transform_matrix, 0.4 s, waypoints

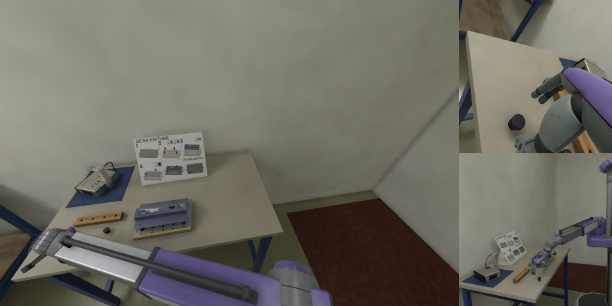R 509 727 68, 0 0 -100, 79 62 0, 62, tips 15 9 122, 23 86 123, 6 86 122, -8 31 78, -18 32 70. Base. Head -16 39. Camera 38 150 840, 74 -22 -63, -28 -96 0
matrix: -0.618 0.786 0.004 0.509 0.786 0.618 0.001 0.727 -0.002 0.004 -1.000 0.068; gripper: 0.062; thumb: 0.015 0.009 0.122; index: 0.023 0.086 0.123; middle: 0.006 0.086 0.122; ring: -0.008 0.031 0.078; little: -0.018 0.032 0.070
base: 0.000 0.000 0.000
head: -0.285 0.686

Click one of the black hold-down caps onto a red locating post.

matrix: -0.625 0.781 0.004 0.509 0.781 0.625 0.000 0.727 -0.002 0.003 -1.000 0.037; gripper: 0.041; thumb: 0.015 0.021 0.122; index: 0.023 0.077 0.123; middle: 0.006 0.074 0.123; little: -0.018 0.032 0.071
